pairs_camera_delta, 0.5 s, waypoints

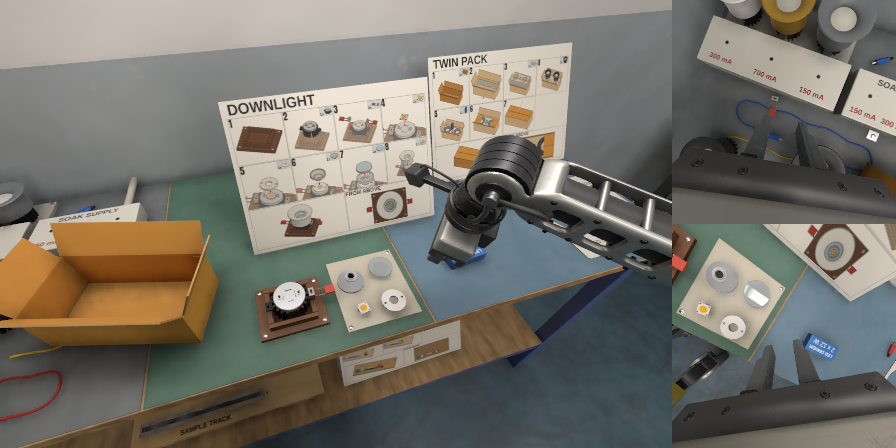R 172 40 509, -2 45 89, 44 -80 41, 26. L -680 56 466, -30 43 85, 88 -21 42, 34. Base. Head 6 46. Camera 1307, 0 -70 -72

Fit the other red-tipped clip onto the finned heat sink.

R: position x=-40 y=-10 z=+8 rotation rx=+0.4 ry=-3.2 rz=-3.5 | L: position x=-33 y=+43 z=-43 rotation rx=+0.1 ry=-2.9 rz=-3.6 | base forward=+1 left=+0 turn_left=-4.4 | head pan=-0.1 tilt=+0.0
